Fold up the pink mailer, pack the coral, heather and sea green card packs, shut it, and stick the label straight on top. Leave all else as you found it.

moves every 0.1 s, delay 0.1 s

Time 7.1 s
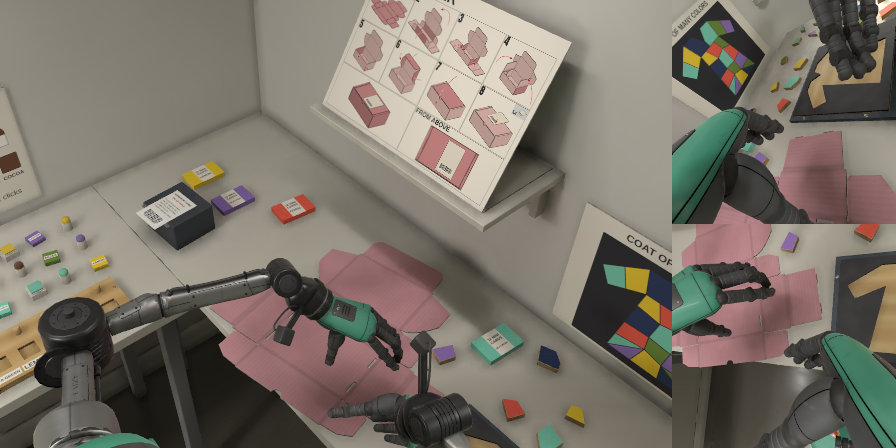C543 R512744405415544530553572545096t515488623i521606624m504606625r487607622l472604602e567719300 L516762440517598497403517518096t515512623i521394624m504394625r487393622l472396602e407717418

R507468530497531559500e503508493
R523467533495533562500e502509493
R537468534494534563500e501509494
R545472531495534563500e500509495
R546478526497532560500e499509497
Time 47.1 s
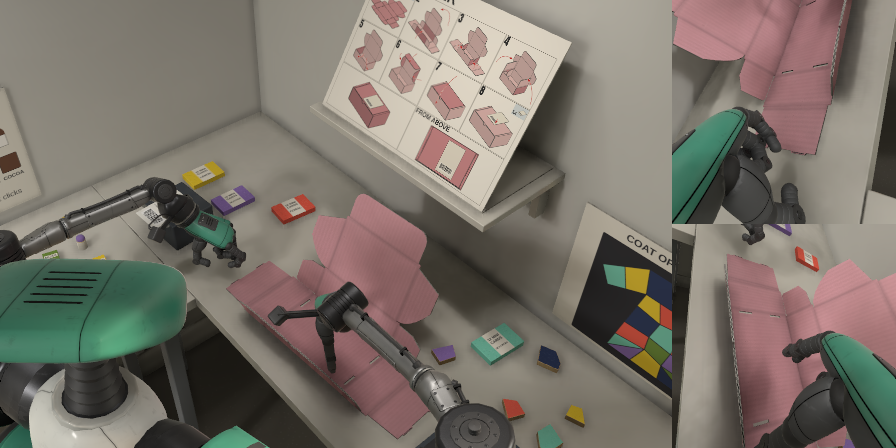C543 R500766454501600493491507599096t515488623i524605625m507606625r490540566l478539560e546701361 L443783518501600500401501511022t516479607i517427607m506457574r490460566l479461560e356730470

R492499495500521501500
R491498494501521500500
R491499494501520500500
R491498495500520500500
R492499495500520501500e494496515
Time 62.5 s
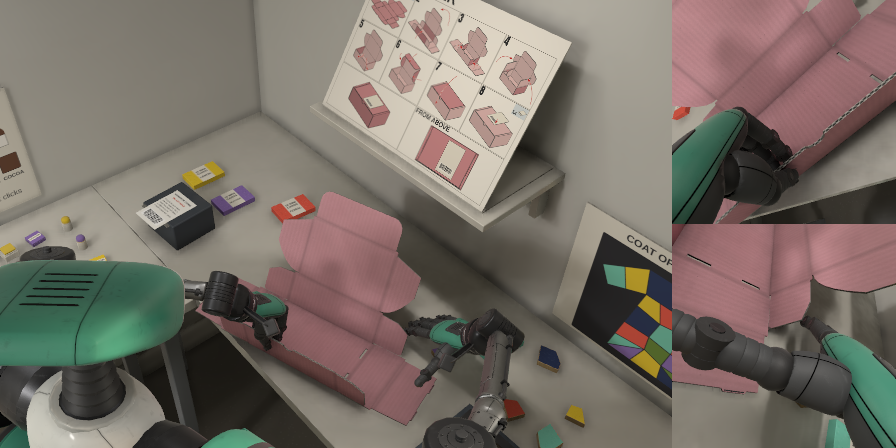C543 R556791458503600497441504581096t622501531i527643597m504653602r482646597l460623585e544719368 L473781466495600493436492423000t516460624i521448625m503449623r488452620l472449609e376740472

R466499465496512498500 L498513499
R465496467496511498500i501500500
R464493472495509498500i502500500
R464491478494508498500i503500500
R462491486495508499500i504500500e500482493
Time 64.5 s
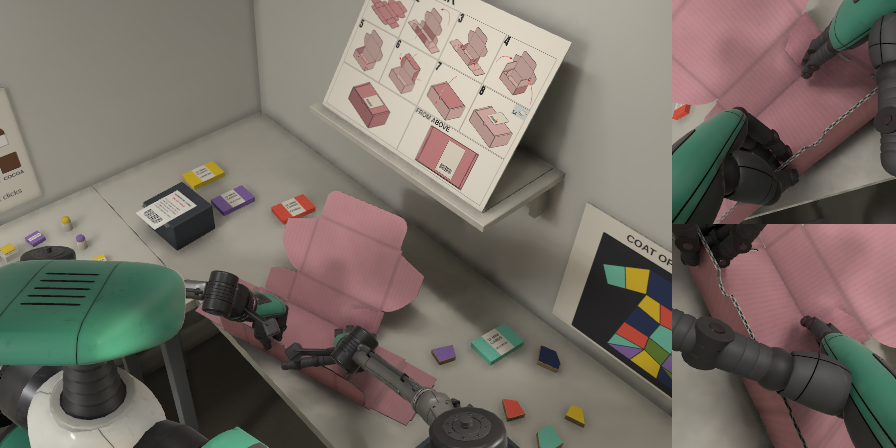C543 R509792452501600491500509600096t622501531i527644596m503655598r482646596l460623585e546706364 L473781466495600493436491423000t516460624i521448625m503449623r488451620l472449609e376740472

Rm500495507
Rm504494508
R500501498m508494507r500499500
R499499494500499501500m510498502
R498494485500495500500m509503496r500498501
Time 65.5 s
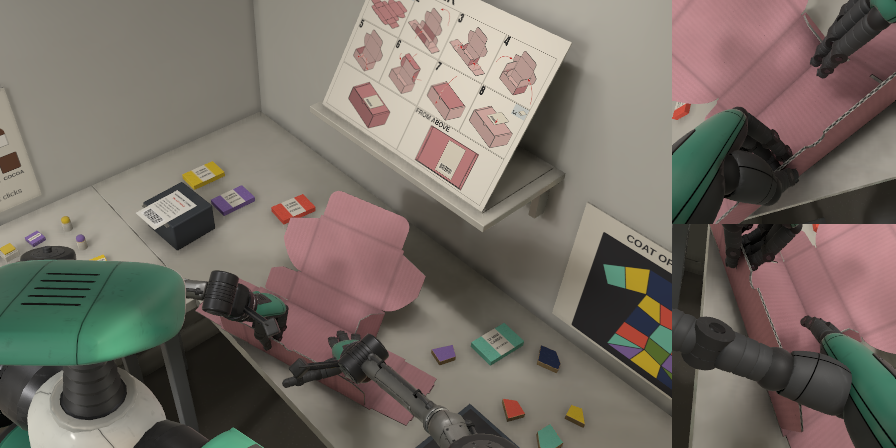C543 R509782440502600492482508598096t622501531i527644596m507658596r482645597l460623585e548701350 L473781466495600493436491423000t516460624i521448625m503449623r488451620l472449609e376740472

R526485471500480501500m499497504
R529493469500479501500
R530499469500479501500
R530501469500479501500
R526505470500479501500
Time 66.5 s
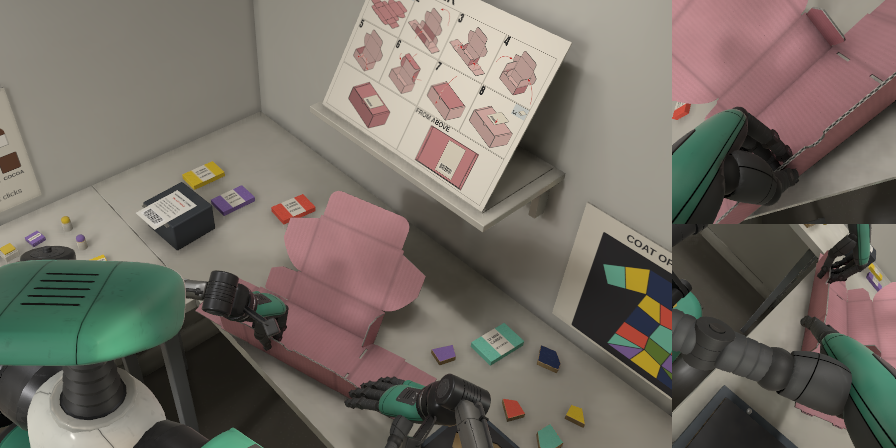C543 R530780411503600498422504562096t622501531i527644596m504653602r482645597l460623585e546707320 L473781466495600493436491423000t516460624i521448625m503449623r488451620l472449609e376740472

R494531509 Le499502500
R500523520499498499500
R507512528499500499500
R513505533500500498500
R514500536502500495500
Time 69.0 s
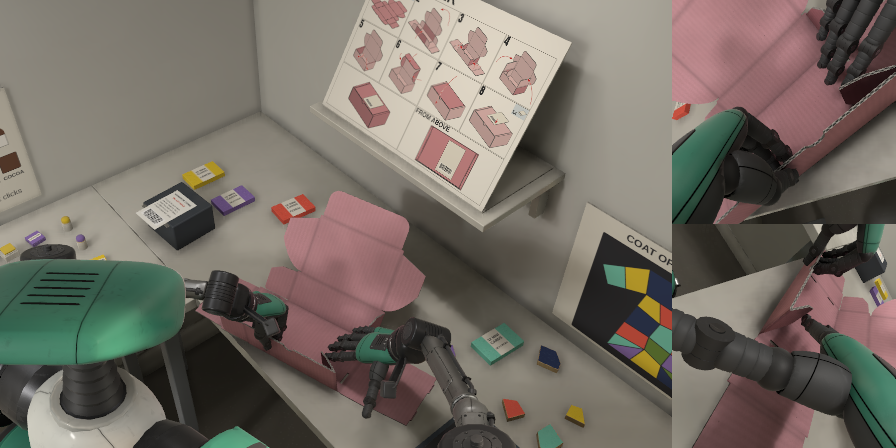C543 R525785448514599508416507554096t622501531i527647593m504653602r483645598l460623585e548705356 L473781466495600493436491423000t516460624i521448625m503449623r488451620l472449609e376740472

R516475467495516505500i500495506
R516484462495518505500i500494508
R516487463496518504500
R511492471496514503500
R507495482497509502500
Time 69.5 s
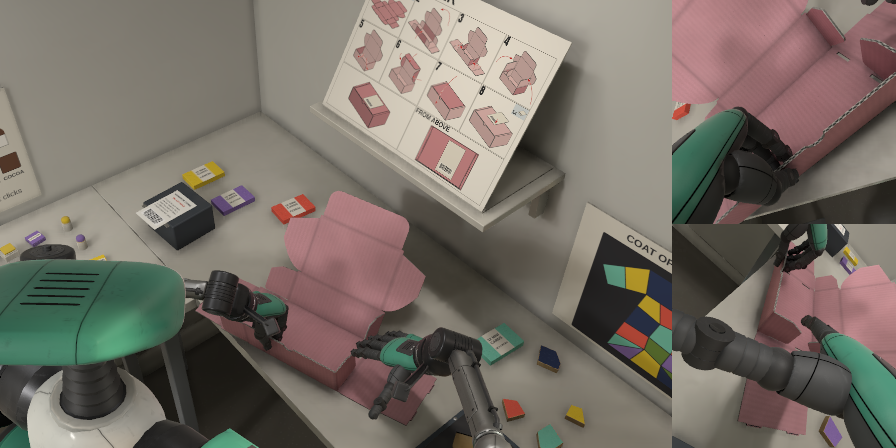C543 R532772431506600499434505575096t622501531i527644596m504653602r483645598l460623586e548701336 L473781466495600493436491423000t516460624i521448625m503449623r488451620l472449609e376740472

R504498492498505501500
hold
hold
hold
R498501503500501501500 L499511499t503471486i499515494m501505498r500502499
R496501504500503501500 L499509499t500493498i500504499m500501500r500501500
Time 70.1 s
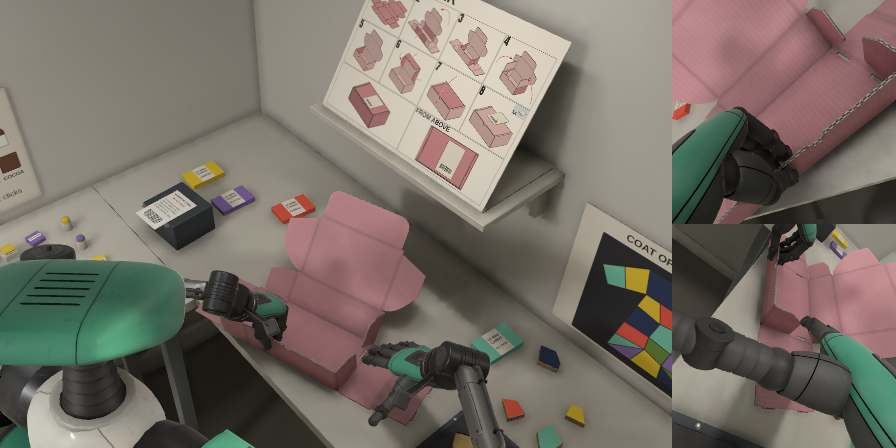C543 R534771426504600496441505580096t622501531i526644597m504653602r483645598l460623586e548702329 L473781466495600493436491423000t516460624i521448625m503449623r488451620l472449609e376740472

R490500508500508500500 L499507499t500501500i498499500m500499500r500499500l500499500
R484498511500514500500e500492505 L500505498i497498500m500498500r500498500l500498500
R478497513500518500500e501490507 L499502500t499500499i499498500m500497500r500497500l500497500
R475495514500519500500e501494509 Lt499501499i500498499m500497500r500497500l500497500e500502500
R473497514500520500500 L499500500t499506500i500493500m500492501r500491501l500492500
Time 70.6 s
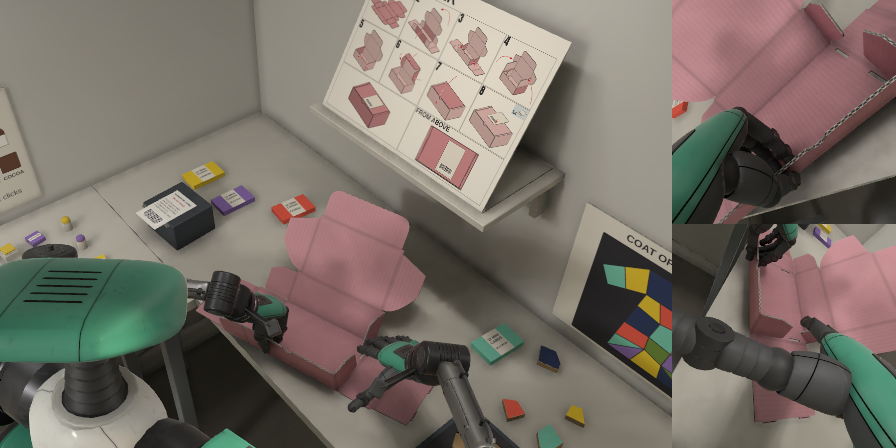C543 R528770430502600495456505590096t622501531i526644597m504653602r483645598l460623586e548699331 L472782466493599492437490423002t517463624i521446625m503448623r488450620l472447609e376740472

R473495516501521500500 L501496500t499513500i500485500m500487502r500489500l500484500
R474497515501521501500 L501490499t499512500m501487501r500485501l500487500
R474497515501521501500 L500480500t499507500m501491501r500489501l500491500
R474497515500521501500 L497469502i500498500r500493501l501495500
R473497515500521500500 L492463505e495483507
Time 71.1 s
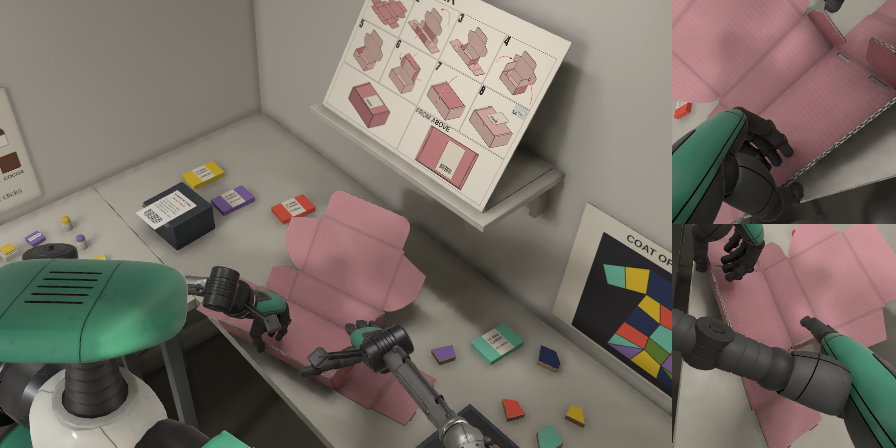C543 R515768437501600495490505599096t622501531i526644597m504653602r483645598l460623586e548696340 L472778466493599492437490423029t515476624i521431625m503432624r488433621l472431609e377739472

R474496515500521500500 L481468513500501500500t500499500
R473496514500520500500 L472479521500503499500
R473497514500520501500 L468493528500508499500
R473497515501521501500e489492542 L469503532501512499500
R474497515501521501500e485491543 L473511533501517499500
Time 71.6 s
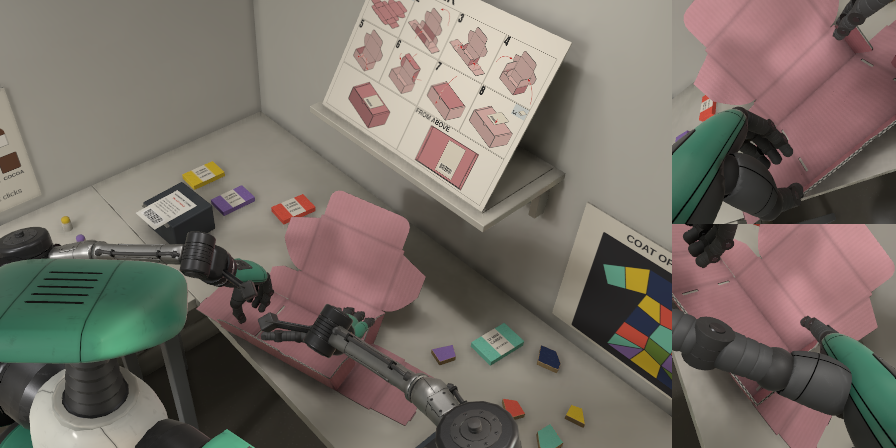C543 R502766445499600495525506597096t622501531i526644597m504653602r483645598l460623586e546692358 L463766473494600493433490427030t515476624i521431625m504431625r488431622l473428609e365731473

R476496514500519500500 L476513534501519498500
R480498510499516500500 L478515534501520498500
R485498508500512500500 L478515534501520497500
R491499504 L478515534501520497500
R497499501500502500500 L478514534502520498500
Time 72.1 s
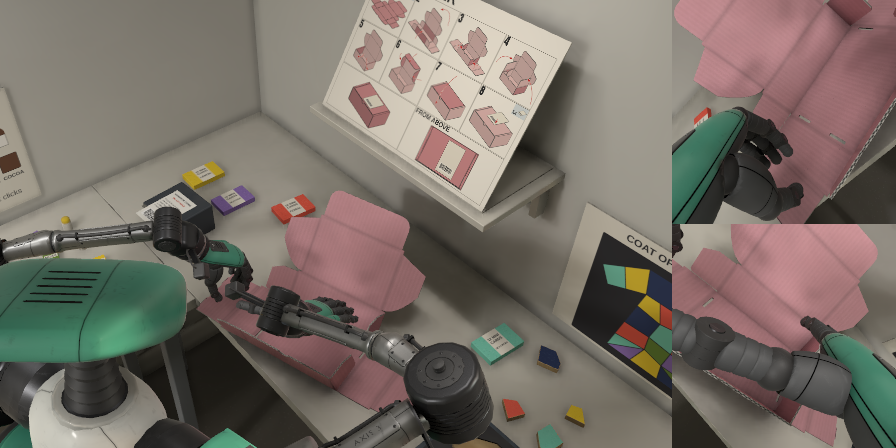C543 R491765451498600495553505584096t622501531i526644597m504653602r483645598l460623586e538689376 L451772490495600495413493452030t515476624i521431625m504431625r488431622l473428609e348725467

L478514534502520498500
L478515534502521498500
L478515534502521497500
L479514531501520498500
L483512525501516498500
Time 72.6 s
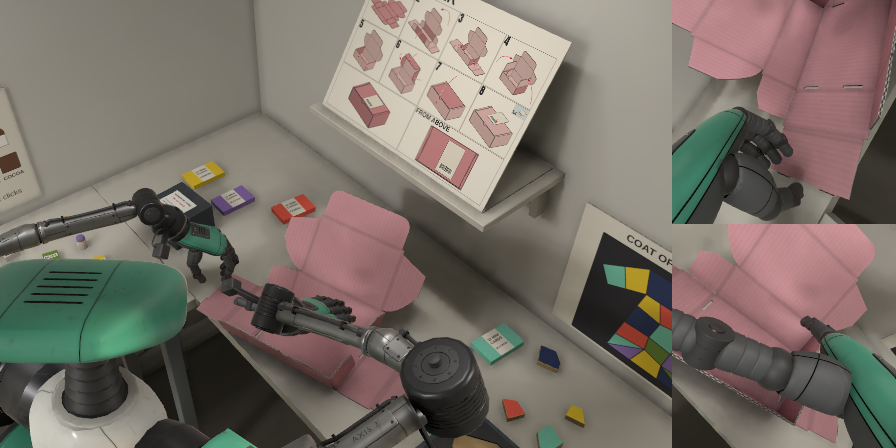C543 R490765451498600495555505583096t622501531i527644597m504653602r483645598l460623586e538689377 L440780508498600499401498485030t515476624i521431625m504431625r488431622l473428609e344724465

L488508518501511499500
L494504509501506500500
hold
R500500500
hold
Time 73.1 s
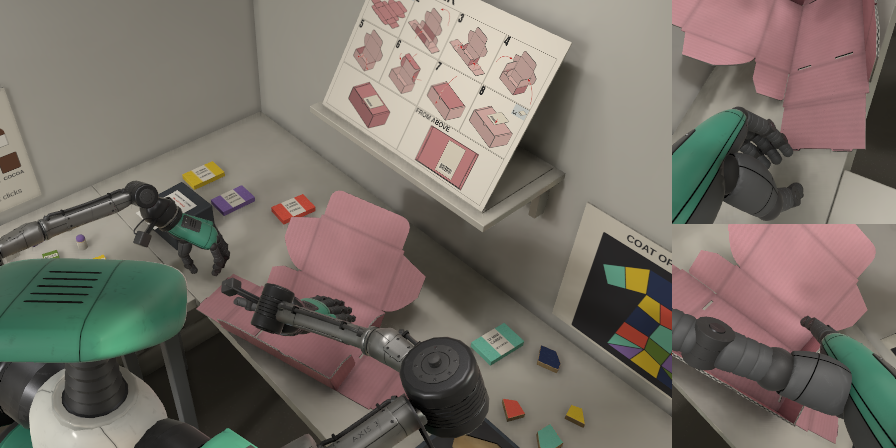C543 R490765451498600495555505584096t622501531i527644597m504653602r483645598l460623586e538689377 L435783516500600500400500502030t515476624i521431625m504431625r488431622l473428609e347727466

L500500500
hold
hold
R499499498
R499498498
R499498498
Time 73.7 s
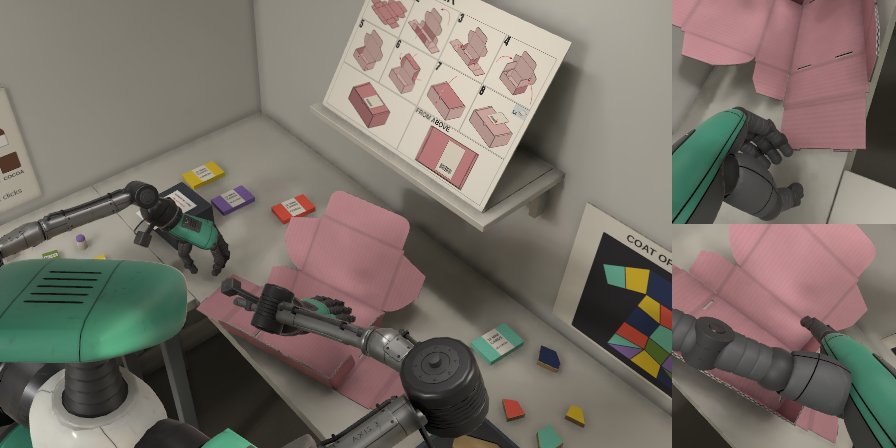C543 R490765451498600495555505584096t622501531i527644597m504653602r483645598l460623586e538689377 L435783516500600500400500502030t515476624i521431625m504431625r488431622l473428609e347727466

hold
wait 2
Lt504498501i500496501m500499501
R500500500 Lt528485498i501481501m500486504r499494501l499499500
Lt547465485i503455493m500461503r498473502l496490499
Lt545448468i505437475m501432487r497454496l492476495
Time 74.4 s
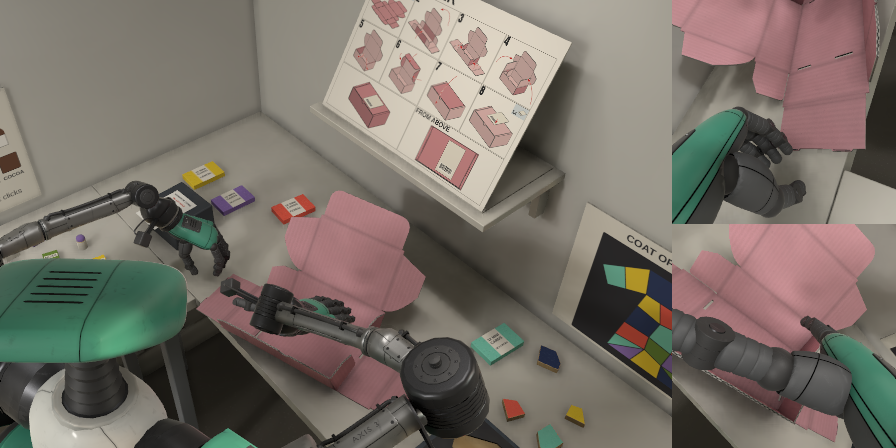C543 R490765451498600495555505584096t622501531i527644597m504653602r483645598l460623586e538689377 L435783516500600500400500502031t524472625i522424626m503427627r488429622l473428609e347727466

Lt519441457i504451475m501437476r496444483l490460484
Lt493453463i502478485m501460476r497454476l492465482
Lt487474480i501492492m500484486l496476482
Lt490490493i500495494m500494493r499488489l498490490
Lt495497499l499495494
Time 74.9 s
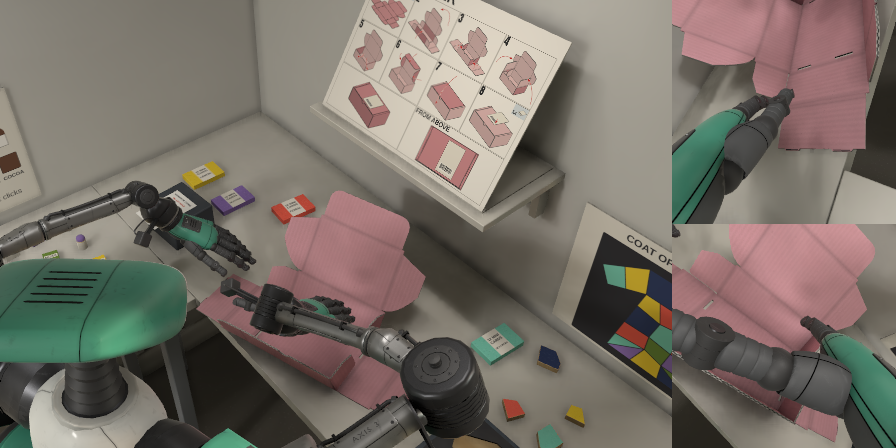C543 R490765451498600495555505584096t622501531i527644597m504653602r483645598l460623586e538689377 L435783516500600500400500502029t560398575i527360601m504349604r483358601l461381589e347727466

Lt527516496
Lt531518495
Lt533523492
Lt529528489
Lt523527489
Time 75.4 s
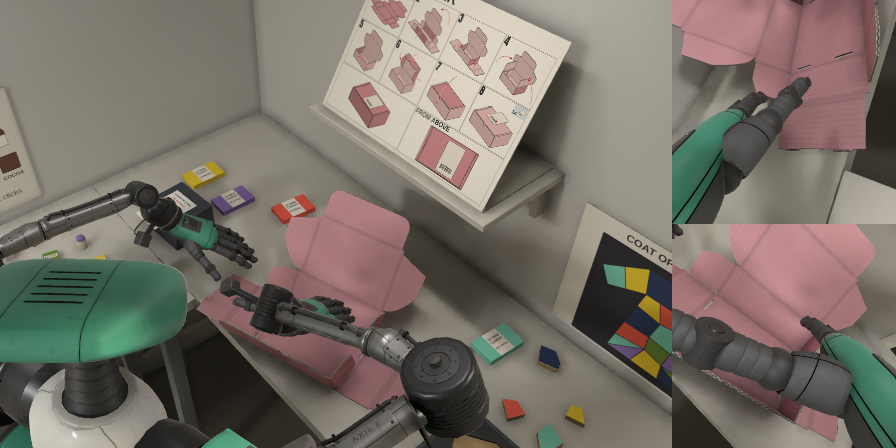C543 R490765451498600495555505584096t622501531i527644597m504653602r483645598l460623586e538689377 L435783516500600500400500502047t588414570i527357597m504347602r482355598l460377585e347727466

Lt518526490
Lt514528488
Lt512529487
Lt509529487
Lt505529486
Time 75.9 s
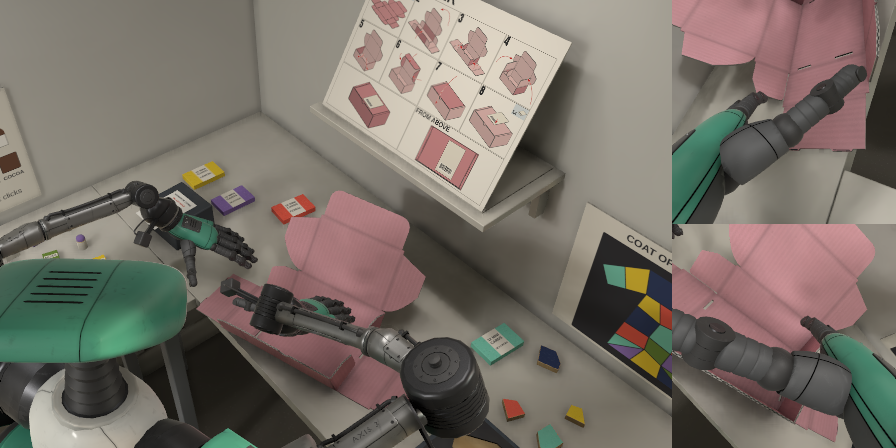C543 R490765451498600495555505584096t622501531i527644597m504653602r483645598l460623586e538689377 L435783516500600500400500502090t618457552i527357597m504347602r482355598l460377585e347727466

Lt501531484
Lt499524488
hold
hold
Rt497495516i499495506m500498503 Lt500502499
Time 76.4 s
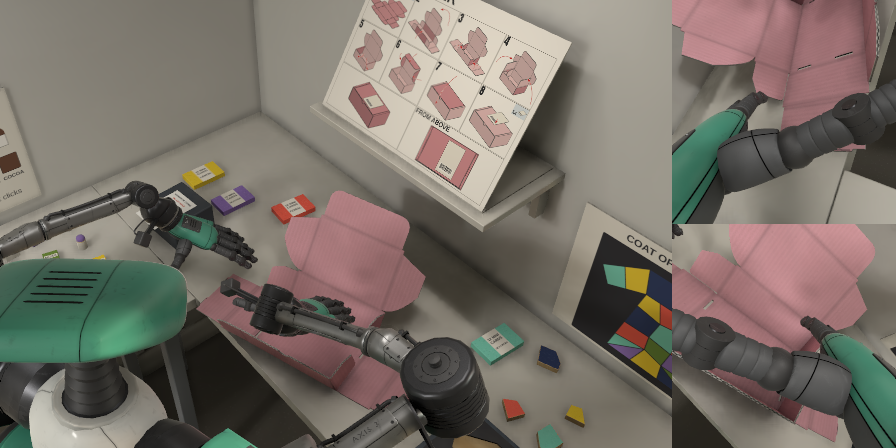C543 R490765451498600495555505584096t622501531i527644597m504653602r483645598l460623586e538689377 L435783516500600500400500502096t622498532i527357597m504347602r482355598l460377585e347727466

Rt481485547i497484516m500487511r501494506l501499501
Rt456482568i496474521m500470519r502484514l503496505
Rt428489567i496474518m500465518r504476517l507490511
Rt415502545i497480511m500469511r504476515l509488512
Ri499487506m500481504r502483509l508487511
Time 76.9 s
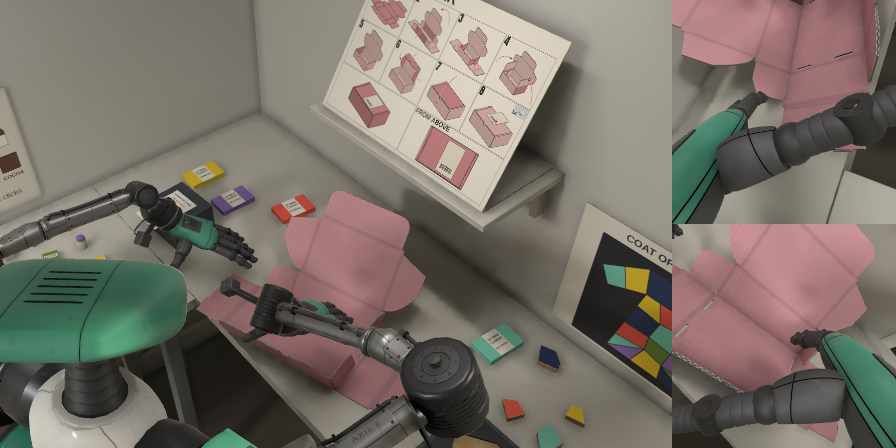C543 R490765451498600495555505584096t578481602i522619618m504625621r485629611l464618591e538689377 L435783516500600500400500502096t622499532i527357597m504347602r482355598l460377585e347727466

Rr501486506
Rt489503501l503495503
R500501500501499500500t495505501i500492501m499497500r500492501l501496502 L501501502500501500500
R500510500504496498500t497509501i500487501m499492500r500490500l501494504 L506505516500508501500
R500521500506492496500t499514501i500485501m500487501r500489500l501492504 L513509531500515501500e544513519
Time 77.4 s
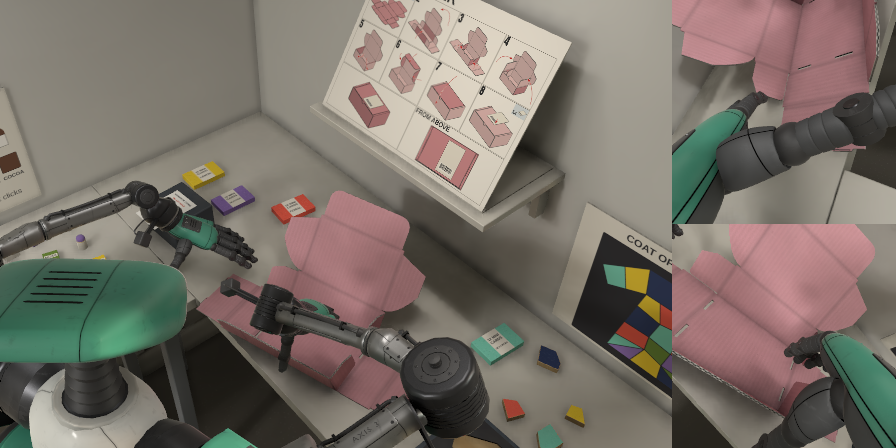C543 R490765451498600496554505584096t516489623i521604625m504606625r487606622l472604602e538689377 L435783516500600500400500502096t622499532i527357597m504347602r482355598l460377585e348727466

R500531501505493497500t500514500i500487500m500487500r500488500 L520511539500519502500
R501534502503496498500t500512500i500487500m500488500r500488500l500496502e500515507 L523511536501518502500
R502531502502498500500t500512500i500488500m500488500r500488500l500493503 L527511524501515502500
R501524502501499500500t500513500i500487500m500488500r500488500l500489503 L528510513501510501500
R501514500t500512500i500488500m500488500r500488500l500485502 L527509502
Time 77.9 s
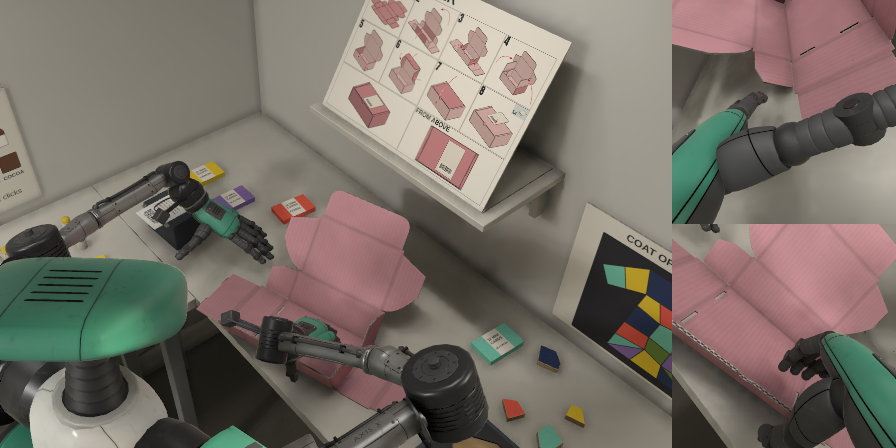C543 R490779452502600502546497589060t515509624i521581625m504586625r487587622l472594607e538695379 L445788532498600500405498530096t622499532i527357597m504347602r482355598l460377585e376731475

R500505500t500510500i500489500m500488500r500488500l500487500 L522506498
Rt500509500i500495500m500488500r500488500l500490500 L513503497
Rt500502500m500499500l500490500
Rt501516496i499490498m500496499 L500500500500500500500
Rt500502500i500499500m500497500l500498500
